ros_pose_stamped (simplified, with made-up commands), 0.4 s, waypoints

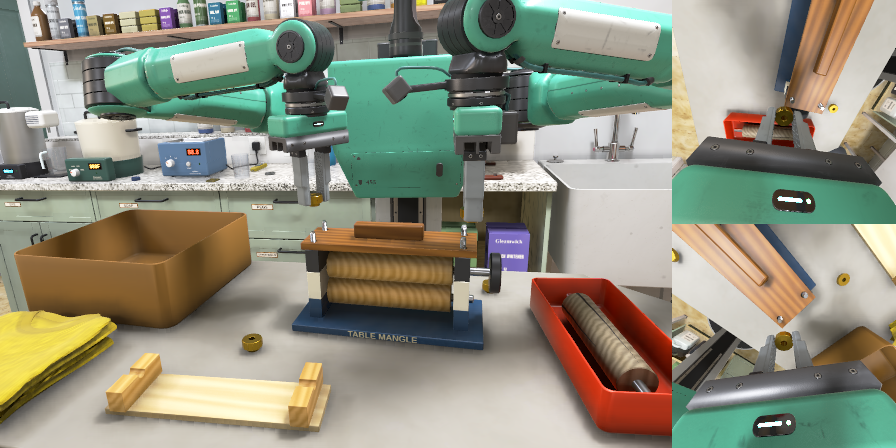R 480 -127 180, -2 0 -100, 75 -66 -1, 24. L 578 95 185, -1 0 -100, -100 5 1, 25. Base. Camera 1138 32 334, -94 -18 -29, -17 98 -5
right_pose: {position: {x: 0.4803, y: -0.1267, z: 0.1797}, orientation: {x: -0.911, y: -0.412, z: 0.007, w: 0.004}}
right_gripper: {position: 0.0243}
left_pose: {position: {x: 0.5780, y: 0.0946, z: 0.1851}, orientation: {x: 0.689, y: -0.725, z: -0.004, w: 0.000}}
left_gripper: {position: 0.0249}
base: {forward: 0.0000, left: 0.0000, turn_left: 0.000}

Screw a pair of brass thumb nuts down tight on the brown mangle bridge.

right_pose: {position: {x: 0.4892, y: -0.1115, z: 0.1904}, orientation: {x: -0.881, y: -0.472, z: 0.007, w: 0.002}}
right_gripper: {position: 0.0136}
left_pose: {position: {x: 0.5654, y: 0.0861, z: 0.1907}, orientation: {x: 0.683, y: -0.730, z: -0.002, w: 0.004}}
left_gripper: {position: 0.0134}
base: {forward: -0.0001, left: -0.0001, turn_left: 0.000}
